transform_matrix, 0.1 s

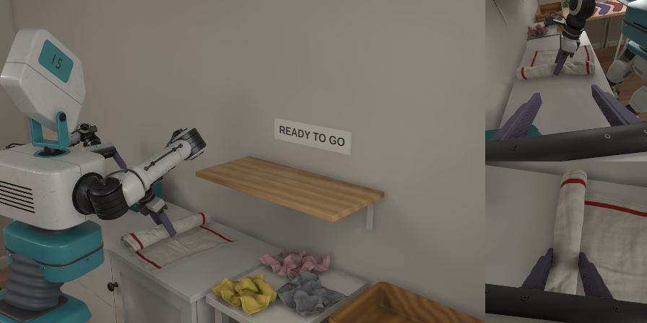R 480 -60 64, 45 -12 -88, -26 -96 0, 48. L 496 205 220, -18 -80 -57, -97 22 -1, 100. Base. Camera -827 -1206 839, 81 51 -29, 53 -85 -1
right matrix: 0.852 -0.263 0.453 0.480 -0.231 -0.965 -0.125 -0.060 0.470 0.002 -0.883 0.064; gripper: 0.048
left matrix: -0.134 -0.975 -0.177 0.496 -0.551 0.222 -0.804 0.205 0.823 -0.010 -0.567 0.220; gripper: 0.100
base: 0.000 0.000 0.000

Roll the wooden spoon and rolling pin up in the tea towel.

right matrix: 0.850 -0.269 0.452 0.486 -0.236 -0.963 -0.128 -0.034 0.470 0.002 -0.883 0.064; gripper: 0.045
left matrix: -0.134 -0.975 -0.177 0.496 -0.551 0.222 -0.805 0.205 0.824 -0.010 -0.567 0.220
